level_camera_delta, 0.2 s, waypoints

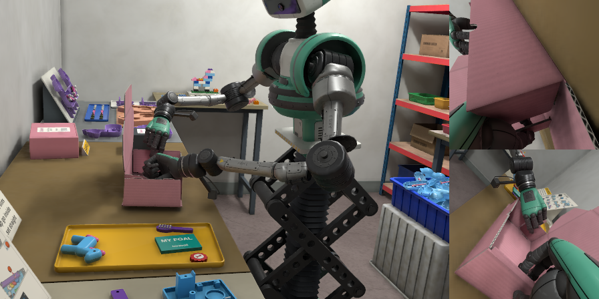R -197 433 1523, -19 94 -27, 9 -25 -96, 9, tips 13 28 122, 23 52 124, 2 52 125, -10 42 60, -21 41 54. L -210 449 1286, -86 43 -27, 32 5 -95, 0, tips 17 -42 124, 22 -55 124, 5 -41 65, -10 -37 59, -21 -38 54. Base. Camera 495, 2 25 97, 100 -6 0

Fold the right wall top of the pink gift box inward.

R499513503499500499491t504514497i499491496m503486493r499501499l500500500 L499502500500500501500t501483492i498512495m500500503r500500500l500500501 B500500500
